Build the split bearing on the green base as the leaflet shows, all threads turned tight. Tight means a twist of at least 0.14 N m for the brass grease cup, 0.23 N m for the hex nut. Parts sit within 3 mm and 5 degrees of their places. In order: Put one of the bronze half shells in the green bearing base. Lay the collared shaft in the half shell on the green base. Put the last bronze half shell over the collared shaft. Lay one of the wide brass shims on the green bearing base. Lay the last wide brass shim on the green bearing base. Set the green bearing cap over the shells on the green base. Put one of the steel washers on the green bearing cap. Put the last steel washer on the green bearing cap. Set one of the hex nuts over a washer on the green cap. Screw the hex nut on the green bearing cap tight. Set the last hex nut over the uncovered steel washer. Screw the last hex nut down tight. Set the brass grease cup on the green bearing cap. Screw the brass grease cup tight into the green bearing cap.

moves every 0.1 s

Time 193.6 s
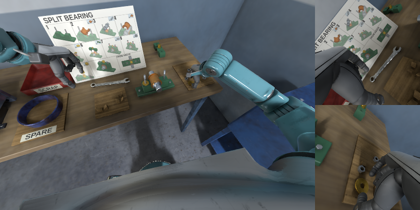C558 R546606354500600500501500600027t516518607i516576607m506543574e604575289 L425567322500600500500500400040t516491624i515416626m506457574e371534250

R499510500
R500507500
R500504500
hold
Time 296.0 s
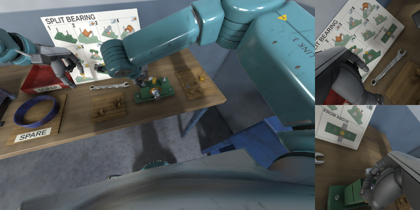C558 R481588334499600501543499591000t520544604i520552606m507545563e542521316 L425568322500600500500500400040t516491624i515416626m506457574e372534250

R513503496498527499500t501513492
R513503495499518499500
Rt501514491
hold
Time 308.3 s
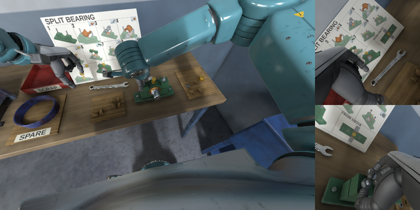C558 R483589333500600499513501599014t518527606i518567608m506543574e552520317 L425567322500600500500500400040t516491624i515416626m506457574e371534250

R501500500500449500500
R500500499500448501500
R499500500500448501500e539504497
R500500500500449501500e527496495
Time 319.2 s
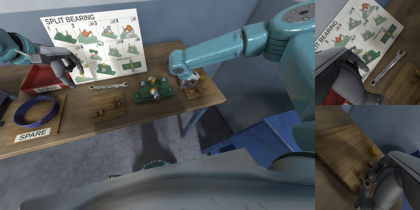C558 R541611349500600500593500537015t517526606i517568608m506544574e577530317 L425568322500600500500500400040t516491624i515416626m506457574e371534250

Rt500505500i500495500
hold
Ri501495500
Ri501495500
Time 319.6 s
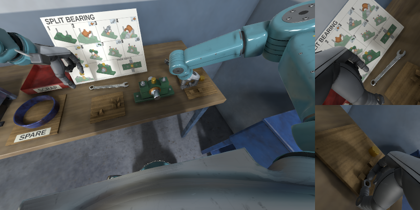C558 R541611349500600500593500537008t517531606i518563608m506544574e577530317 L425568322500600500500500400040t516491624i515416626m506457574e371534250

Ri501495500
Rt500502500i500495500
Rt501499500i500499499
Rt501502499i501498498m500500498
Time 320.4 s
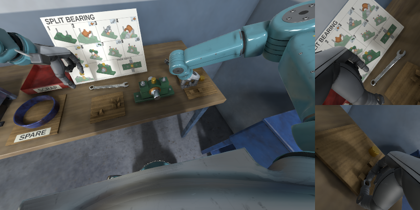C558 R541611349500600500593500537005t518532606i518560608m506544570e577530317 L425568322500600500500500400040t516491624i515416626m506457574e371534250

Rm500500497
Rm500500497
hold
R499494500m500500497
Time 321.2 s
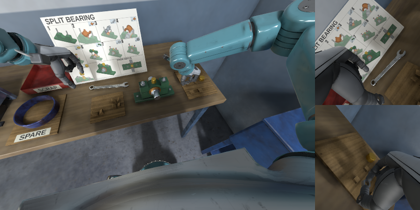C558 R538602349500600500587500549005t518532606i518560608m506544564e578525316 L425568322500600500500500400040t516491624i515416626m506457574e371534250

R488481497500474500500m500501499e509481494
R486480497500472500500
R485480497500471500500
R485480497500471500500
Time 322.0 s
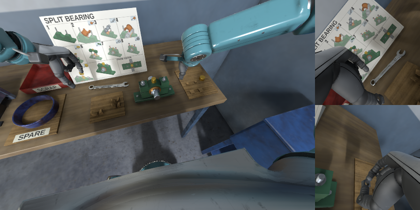C558 R526585345500600499521501598005t518532606i518560608m506545563e588513309 L425567322500600500500500400040t516491624i515416626m506457574e371534250

R486485497500472500500
R485489496500471501500
R485492496500471501500e512499493
R485495497500471500500e511498494
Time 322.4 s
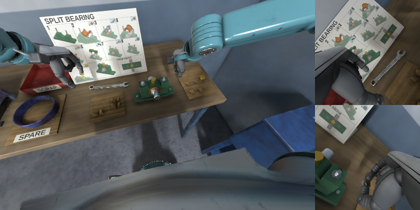C558 R520581344500600500478500598005t518532606i518560608m506545563e594512306 L425567322500600500500500400040t516491624i515416626m506457574e371534250

R485497497500471500500e508501496
R485500496500471500500e508503497
R485500497500471501500e505502498
R486500497500471501500
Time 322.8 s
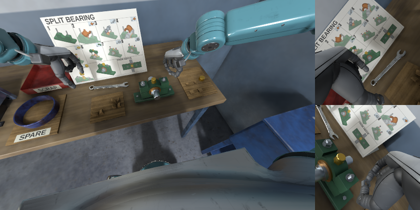C558 R513581343500600500440500580005t518532606i518560608m506545563e596513305 L425568322500600500500500400040t516491624i515416626m506457574e371534250

R486500496500471500500
R487501497500472500500
R489501498500473500500
R492504498500479501500
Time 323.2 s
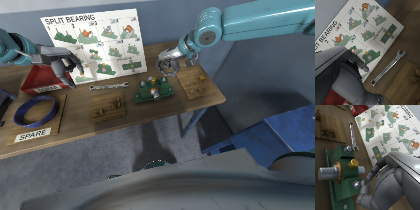C558 R508581342500600499413500550005t518532606i518560608m506545563e595515306 L425568322500600500500500400040t516491624i515416626m506457574e371534250

R493509498500489501500
R496510499
R498506499
hold
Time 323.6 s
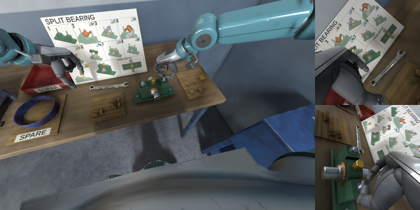C558 R506585341499600499411500545005t518532606i518560608m506545563e594518308 L425568322500600500500500400040t516491624i515416626m506457574e371534250

hold
R500500500
R500500501
R500500502500499499500
R500501501
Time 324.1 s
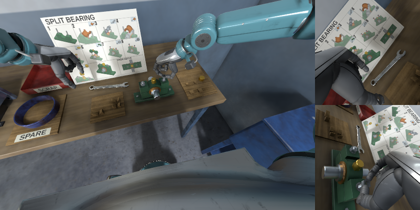C558 R506585341500600499410501544005t518532606i518560608m506545563e594518308 L425568322500600500500500400040t516491624i515416626m506457574e371534250

R500503501
R500504501
R500503500
R500503500
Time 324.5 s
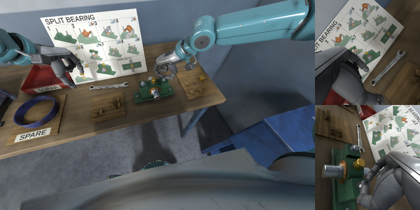C558 R506586341500600499410501544005t518532606i518560608m506545563e594518308 L425568322500600500500500400040t516491624i515416626m506457574e371534250

R500505500t499505497i501492496
R500506500
R500505500
R500503500501500500500
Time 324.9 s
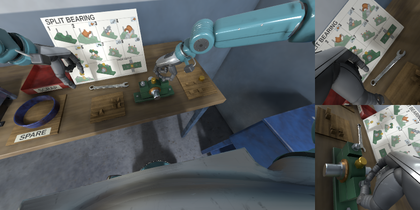C558 R506588342500600499410500544005t518532606i518560608m506545563e593519309 L425568322500600500500500400040t516491624i515416626m506457574e371534250

R501500500500500500500
hold
hold
hold
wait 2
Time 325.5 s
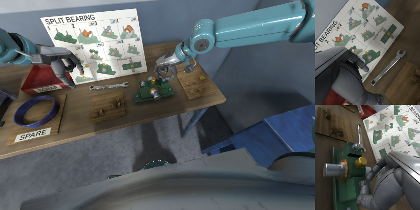C558 R506588341500600500410500544005t518532606i518560608m506545563e594519308 L425568322500600500500500400040t516491624i515416626m506457574e371534250

R501501500500515500500e502506500
R502501499501529499500
R502501499501536500500
R502501499500538500500t499504498i501493496
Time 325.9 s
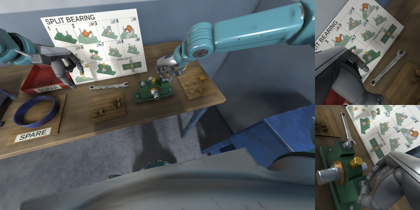C558 R507588341501600500425501566005t517533606i518561608m506545563e593520309 L425568322500600500500500400040t516491624i515416626m506457574e371534250

R502500499500538501500t500502499i501497499
R502500499501537500500t500499500i500501500
R501501499501526500500
R500501499500511500500t500497501i500502500
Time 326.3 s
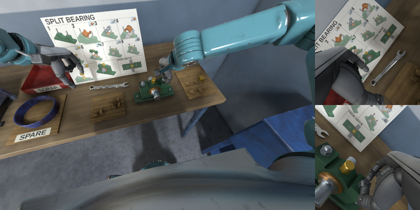C558 R507588341500600501472499596007t518532606i518562608m506545563e585521313 L425568322500600500500500400040t516491624i515416626m506457574e371534250

R499502499t500497500i500502500e496497501
R499503499t499495501i499504500
R499502499t500498500
Rm500499503
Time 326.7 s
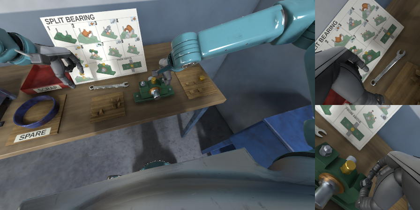C558 R507589341500600500474500597013t517527607i517566608m506545563e584520313 L425568322500600500500500400040t516491624i515416626m506457574e371534250

Ri500501499m500499507
Rm500498507
Rm500500506
Rm500500505
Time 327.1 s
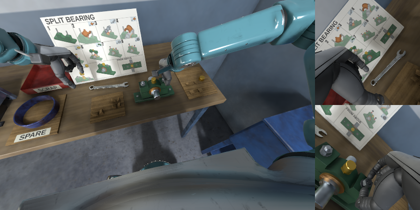C558 R507589340500600500474500597012t517528606i517567608m506543571e584520313 L425568322500600500500500400040t516491624i515416626m506457574e371534250

R498500500
R494500498
R491500495
R493500491
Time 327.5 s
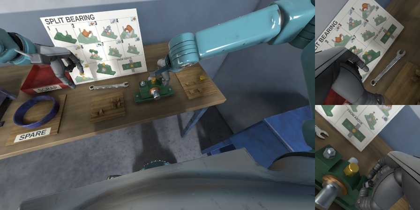C558 R505588340500600500474500597012t517528606i517567608m506543574e582520314 L425568322500600500500500400040t516491624i515416626m506457574e371534250

R499501490
R506501495
R510500500
R513500503i500499500
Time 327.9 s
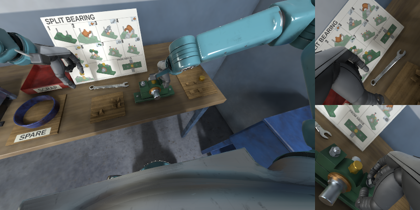C558 R506588337500600500473500596013t517528606i518568608m506543574e584520313 L425568322500600500500500400040t516491624i515416626m506457574e372534250

R516501503
R517501499i500495499
R511500501
R501500514i501494499e499499500
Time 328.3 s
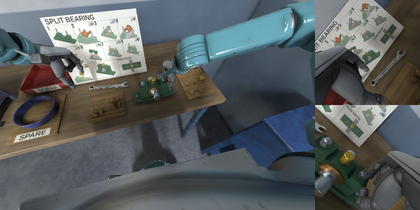C558 R511589338500600500474500596012t517528606i517567608m506543574e588521311 L425567322500600500500500400040t516491624i515416626m506457574e371534250

R493500522i500496499e492498503
R490500514i500500499e490499504
R489499502i500502500e489499504
R487500497t501500500e487501505
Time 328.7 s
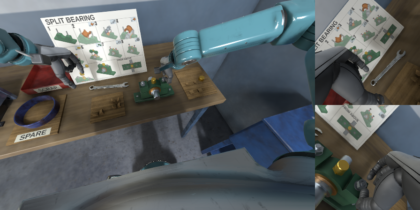C558 R508589344500600500474500597012t516527607i518565607m506543574e584521313 L425568322500600500500500400040t516491624i515416626m506457574e371534250

R485500498e487500505
R485500502t503501499e487498504
R489500500t503502498e490499503
R498499486e499497500
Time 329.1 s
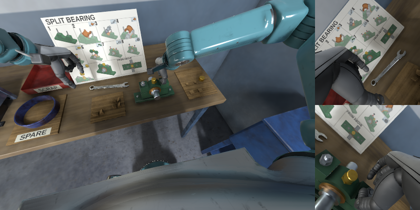C558 R503589343500600500474500596013t518527607i518566607m506543574e580520314 L425568323500600500500500400040t516491624i515416626m506457574e371534250

R507501478
R511499487t499500500
R511500497
R513501502
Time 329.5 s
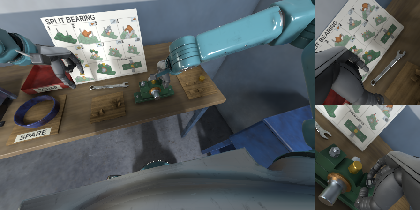C558 R506589337500600500473500596013t518528606i518568608m506543574e583520313 L425568322500600500500500400040t516491624i515416626m506457574e372534250

R516501502
R516501499
R511501501i500494498
R501500515i500494498
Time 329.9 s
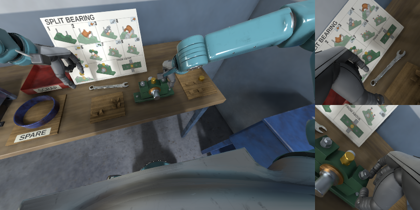C558 R511589338500600500474500597014t518527606i517569608m506543574e588521311 L425568322500600500500500400040t516491624i515416626m506457574e371534250

R493500522i500496499
R489500513i500500501
R489500502i500501501
R488499497e487497504
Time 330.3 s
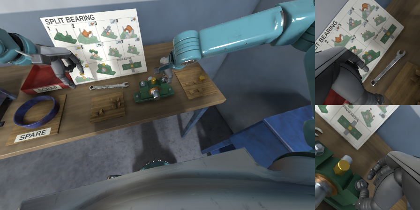C558 R508589344501600500474500597013t515527606i518565608m506543574e585521313 L425568322500600500500500400040t516491624i515416626m506457574e371534250

R485499498i500501500e487495504
R484500501t504501500
R489500500
R499500487t502503499
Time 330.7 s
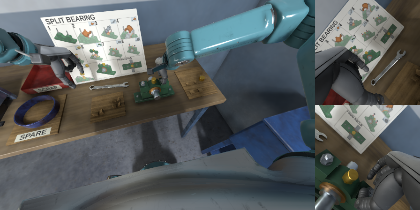C558 R503589343500600500474500596013t518527607i518566608m506543574e580520314 L425568322500600500500500400040t516491624i515416626m506457574e372534250

R507500478t501502500
R510499486t499500500
R511500498
R513501503
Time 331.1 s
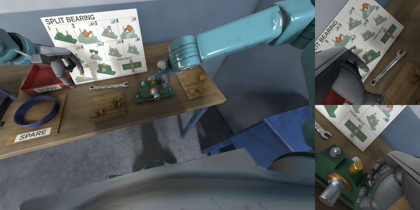C558 R506589337500600500473500596013t518528607i518568608m506543574e584520313 L425568322500600500500500400040t516491624i515416626m506457574e372534250

R516501502
R516501498i500496499
R511501501i500494498
R501500515i500494498e499499500
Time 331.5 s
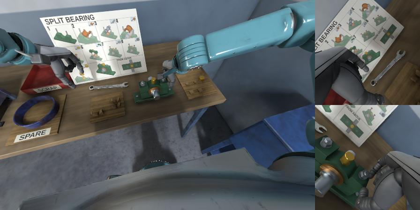C558 R511589338500600500474500596013t517527607i517568608m506543574e588521311 L425568322500600500500500400040t516491624i515416626m506457574e371534250

R493500522i500496498e493498503
R490500514i500499500e489498504
R489499502i500501501
R487500497
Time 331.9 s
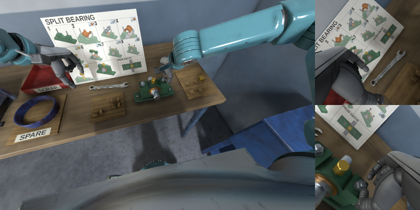C558 R508589344501600500474500597013t516527607i518565607m506543574e585520313 L425568322500600500500500400040t516491624i515416626m506457574e371534250

R485500498i500501500
R485500502t503502499
R489500500
R499500486t501503498
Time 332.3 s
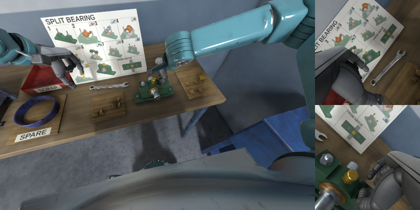C558 R503589343500600500474500596013t518527607i518566608m506543574e580520314 L425568322500600500500500400040t516491624i515416626m506457574e371534250

R507500478
R511499487t499500500
R511500498
R513501503
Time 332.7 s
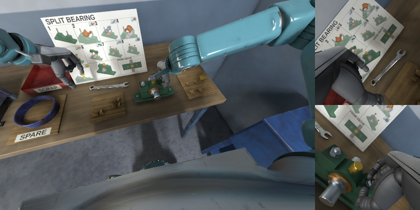C558 R505589337500600500473500596012t518528606i518567608m506543574e584520313 L425568322500600500500500400040t516491624i515416626m506457574e372534250

R518501503e515497494
R521501501
R513501502
R501500514i500494498
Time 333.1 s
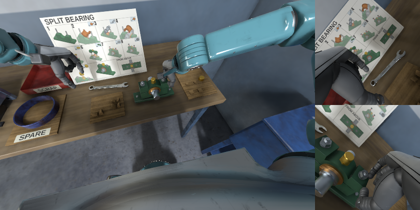C558 R510589338500600500474500596013t517528606i517569608m506543574e588520311 L425568322500600500500500400040t516491624i515416626m506457574e371534250

R493500522i500497499
R490501514i500499500
R489500502i500501500
R487499497
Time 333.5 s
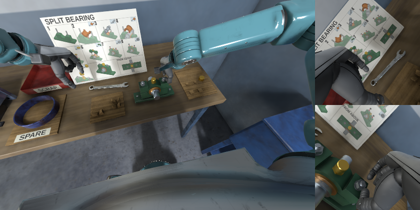C558 R508589344501600500474500597012t514527607i518565607m506543574e585521313 L425568322500600500500500400040t516491624i515416626m506457574e371534250

R484499497t504500500
R483500501t506501499
R488500499t506502498
R498500487e498496500
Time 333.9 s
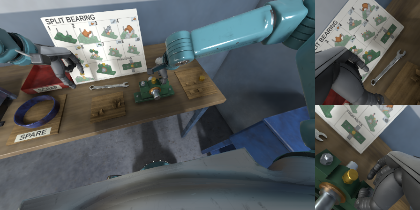C558 R503589343500600500474500596013t518527607i518566607m506543574e580521314 L425568322500600500500500400040t516491624i515416626m506457574e372534250

R507500478t500501499e506494497
R511500486t499500500
R511500498t498500501
R513501503i500499500
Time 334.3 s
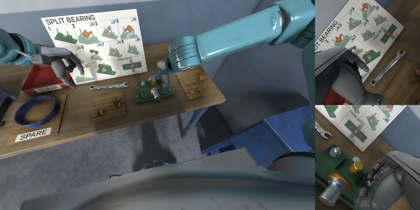C558 R505589337500600500473500596013t518528606i518567607m506543574e583520313 L425568322500600500500500400040t516491624i515416626m506457574e372534250

R518501503
R521501501
R514501500i499494499
R501500506i500494499
